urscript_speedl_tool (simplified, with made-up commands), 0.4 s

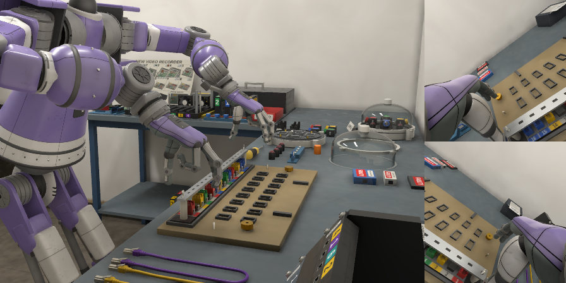R -43 276 916, 6 100 -2, 95 -6 -32, 87, tips 15 -2 124, 24 100 126, 6 100 125, -10 40 66. L 108 277 1340, 5 100 -2, -94 6 34, 92, tips 15 8 124, 24 -97 126, 6 -101 125, -10 -40 66. Base. Camera 384, 0 21 98, 100 0 0

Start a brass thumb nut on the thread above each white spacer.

right: speedl(in_tool([0.002, 0.031, -0.005, 0.00, 0.02, -0.39]), a=5)
right: rq_move(127)
right: set_thumb([0.001, 0.043, 0.000])
right: set_index([0.000, -0.039, 0.000])
right: set_middle([0.000, -0.038, 0.000])
right: set_ring([0.000, 0.000, 0.000])
left: speedl(in_tool([0.000, -0.022, 0.000, 0.00, 0.00, 0.05]), a=5)
left: rq_move(89)
left: set_thumb([0.000, -0.016, 0.001])
left: set_index([0.000, 0.034, 0.002])
left: set_middle([0.000, 0.039, 0.001])
left: set_ring([0.000, 0.000, 0.000])
set_base([0.000, 0.000, 0.000])
